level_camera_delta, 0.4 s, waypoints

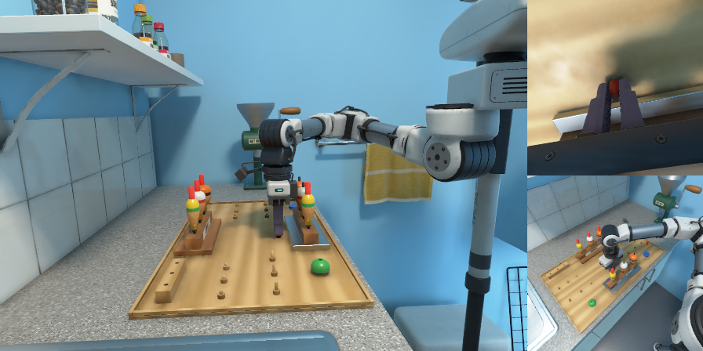R 26 271 750, 0 100 0, -2 0 100, 12. Base. Camera 299, -1 19 98, 100 3 0

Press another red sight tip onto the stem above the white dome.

R506387503500500500488 B500500500
